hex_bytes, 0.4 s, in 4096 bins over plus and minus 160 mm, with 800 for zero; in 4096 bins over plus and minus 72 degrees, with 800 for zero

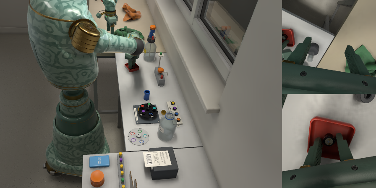R 17 982 1405, 0 100 1, 56 -1 83, 30. L -140 808 1530, 0 100 1, -38 -1 92, 70. Camera 1004, 5 66 75, 100 -8 0

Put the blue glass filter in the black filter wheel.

7FB7F6781800800800ACE8008008008008008005CC
